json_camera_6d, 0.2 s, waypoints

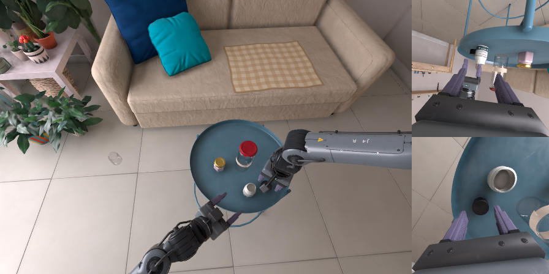R 251 180 754, 1 53 85, -83 -47 30, 60. L 85 235 659, 70 -27 66, -63 -66 40, 66. Base. Head -6 58. Camera 1299, 0 -53 -85
{"right": {"position": [0.251, 0.180, 0.754], "rotation": [-0.562, 0.705, -0.433, -0.827, -0.474, 0.301], "gripper": 0.060}, "left": {"position": [0.085, 0.235, 0.659], "rotation": [-0.330, 0.703, 0.631, -0.633, -0.660, 0.405], "gripper": 0.066}, "base": [0.000, 0.000, 0.000], "head": [-0.099, 1.018]}

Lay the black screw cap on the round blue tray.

{"right": {"position": [0.251, 0.137, 0.686], "rotation": [-0.549, 0.713, -0.435, -0.836, -0.466, 0.291], "gripper": 0.060}, "left": {"position": [0.086, 0.235, 0.660], "rotation": [-0.333, 0.701, 0.631, -0.631, -0.663, 0.403], "gripper": 0.066}, "base": [0.000, 0.000, 0.000], "head": [-0.088, 1.020]}
